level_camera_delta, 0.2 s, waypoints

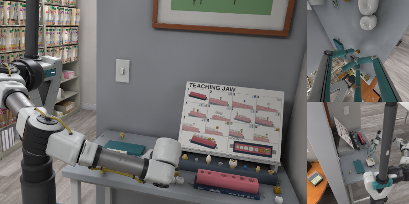R -14 560 954, -27 64 72, -64 44 -63, 41, tips 0 -20 200, -34 -20 146, -17 10 200. Camera 579, 2 28 96, 100 -6 0

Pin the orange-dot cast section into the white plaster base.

R499510505499499500499t500500500i500500500m500500500
